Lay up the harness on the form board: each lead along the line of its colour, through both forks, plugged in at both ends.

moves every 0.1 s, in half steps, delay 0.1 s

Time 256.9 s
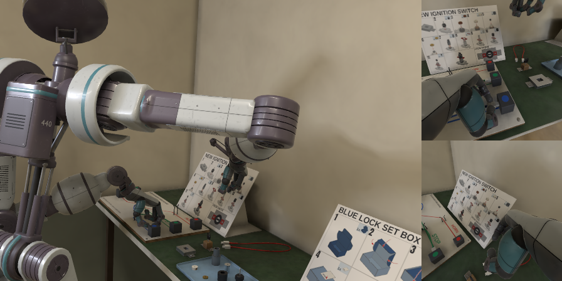C510 R525617646469595509552509585011t524536634i526580635m509554593e543530508 L452663660520591464417495444001t524458633i527429636m508444578e318648625

L502500490507502491500
L505502491503500497500
hold
hold
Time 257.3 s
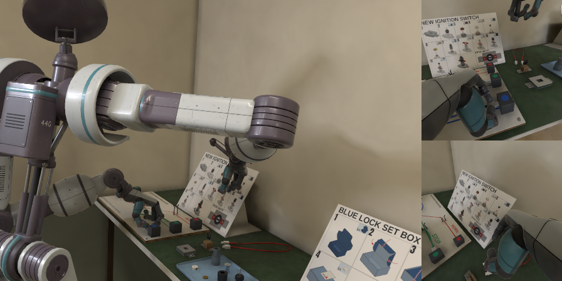C510 R525617646469595509552509585011t524536634i526580635m509554593e543530508 L452663660523591466417500444001t524458633i527429636m508444578e315647623

hold
L501500497
L498500501
L495498504
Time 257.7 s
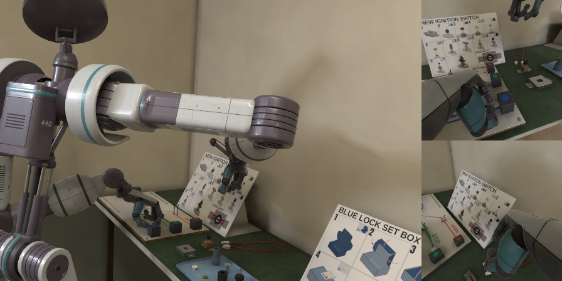C510 R525617646469595510552509585011t524536634i526580635m509554593e543530508 L451663660523591466417500444001t525458633i527429636m508444578e315647623

L493496505t504485493i503514491
Lt503489495i502511494m500500499
L497500503t503492496i502509495
hold
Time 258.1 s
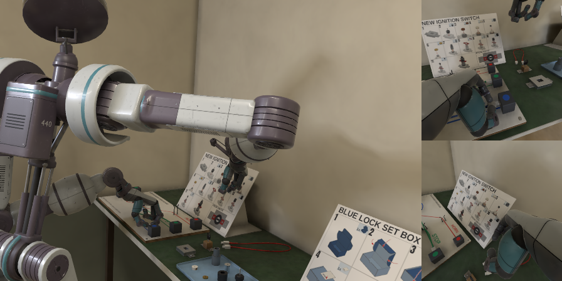C510 R525617646469595510552509585011t524536634i526580635m509554593e543530508 L450663660523591466417500444001t526458633i527429636m508444578e314647624

L500500500
hold
hold
Lt501491497m500500501
hold
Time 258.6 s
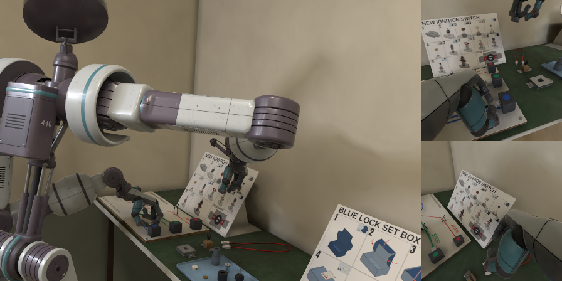C510 R525617646469595510552509585011t524536634i526580635m509554593e543530508 L450663660523591466417500444001t527458633i527429636m508444578e314647624

hold
L500500500502502499500
hold
L500500500501502497500
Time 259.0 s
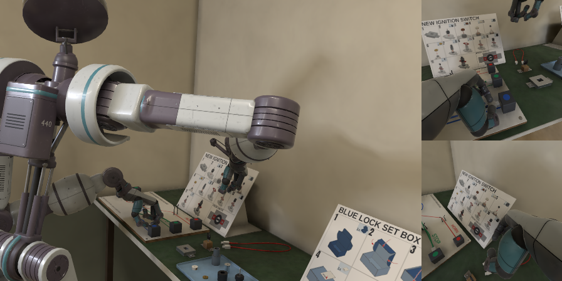C510 R525617646469595510552509585011t524536634i526580635m509554593e543530508 L450663661523591467416501445001t527458633i527429636m508444578e314647624

L501500497501504497500
L501502497501504497500
L502500499501502497500
L500500500501502497500
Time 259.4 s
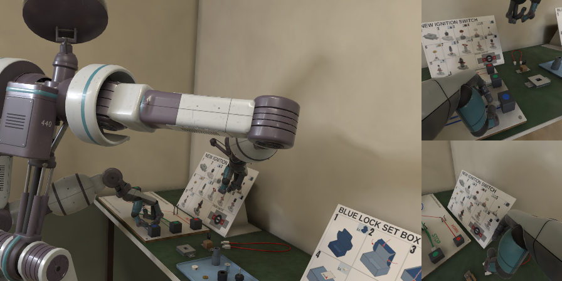C510 R525617646469595510552509585011t524536634i526580635m509554593e543530508 L451663660524591467415503447001t527458633i527429636m508444578e313647625

L500500500501504497500
L500500500501504497500
L502500499501502497500
hold
